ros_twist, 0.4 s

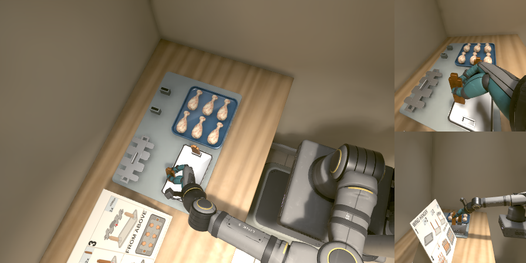R 536 174 115, 77 11 -63, -4 -97 -23, 3, tips 12 31 105, 17 47 106, 4 47 105. Base. Camera 329 283 964, 20 -30 -93, -93 -37 -8

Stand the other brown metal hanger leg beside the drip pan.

twist: {linear: {x: -0.038, y: 0.046, z: -0.041}, angular: {x: 0.06, y: 0.03, z: -0.02}}
gripper: {position: 0.000}
thumb: {thumb_x: 0.000, thumb_y: 0.000, thumb_z: 0.000}
index: {index_x: 0.000, index_y: 0.000, index_z: 0.000}
middle: {middle_x: 0.000, middle_y: 0.000, middle_z: 0.000}
cmd_vel: {linear: {x: 0.000, y: 0.000}, angular: {z: 0.000}}
